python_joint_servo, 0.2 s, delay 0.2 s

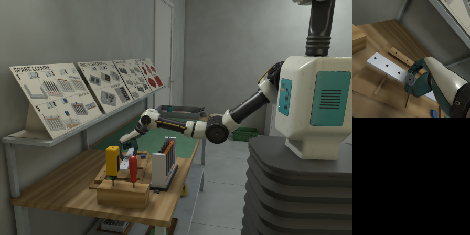R joints 39 14 61 16 -64 -7, 637 -355 94, 1 1 -100, 100 -1 1, 31, tips 15 23 124, 23 69 125, 6 69 125, -10 40 59, -20 37 57. Torso joints 446. Base. Camera 401 840 580, 1 -97 -23, -100 -2 2
arm.servo_j([0.682, 0.251, 1.065, 0.279, -1.109, -0.122])
arm.gripper.move(0.031)
arm.move_thumb(0.015, 0.023, 0.124)
arm.move_index(0.023, 0.069, 0.125)
arm.move_middle(0.006, 0.069, 0.125)
arm.move_ring(-0.010, 0.040, 0.059)
arm.move_little(-0.020, 0.037, 0.057)
torso.move(0.446)
base.move(0.000, 0.000, 0.000)

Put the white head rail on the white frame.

arm.servo_j([0.507, 0.332, 1.572, 0.298, -1.432, 0.072])
arm.gripper.move(0.016)
arm.move_thumb(0.017, 0.044, 0.118)
arm.move_index(0.023, 0.057, 0.122)
arm.move_middle(0.005, 0.060, 0.122)
arm.move_little(-0.019, 0.037, 0.058)
